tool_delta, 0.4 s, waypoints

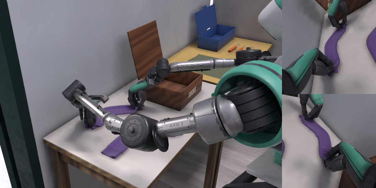R -12 689 1132, 0 100 -1, -94 0 35, 0, tips 16 42 122, 21 57 124, 4 56 124, -12 55 122, -27 57 109. L -192 686 1008, -1 100 0, -20 0 -98, 0, tips 14 -38 125, 22 -51 126, 3 -50 126, -12 -47 122, -28 -49 109. Base. Camera 1504, 0 48 88, 100 -1 0

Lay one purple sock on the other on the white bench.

R511482465500500501499t500508497i500494498m500497499r500499500l500498500 L512512464500500500500t503479492i499511496m501505497r500499500l500499500 B500500500
